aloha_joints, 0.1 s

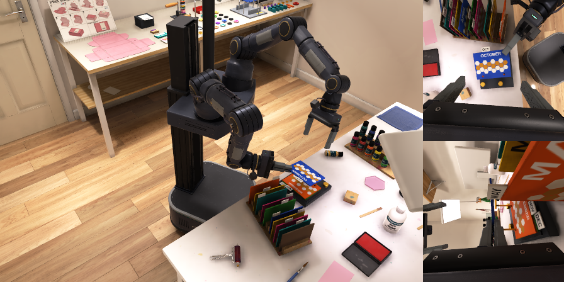R joints 35 69 -9 121 127 90 60, 464 -240 859, 94 31 -12, -7 -15 -99, 3. L joints -35 67 -7 54 9 64 81, 536 -174 997, -7 -33 -94, -80 59 -14, 110. Torso joints 572. Base. Camera 623 -1262 1826, -35 69 -64, 89 45 0
[-0.619, 1.166, -0.122, 0.935, 0.159, 1.114, 1.417, 1.00, 0.604, 1.212, -0.151, 2.108, 2.218, 1.570, 1.053, 0.03, 0.572, 0.000, 0.000, 0.000]

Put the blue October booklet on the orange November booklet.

[-0.618, 1.166, -0.122, 0.936, 0.159, 1.114, 1.417, 1.00, 0.614, 1.265, -0.149, 2.067, 2.223, 1.581, 1.044, 0.00, 0.573, 0.000, 0.000, 0.000]
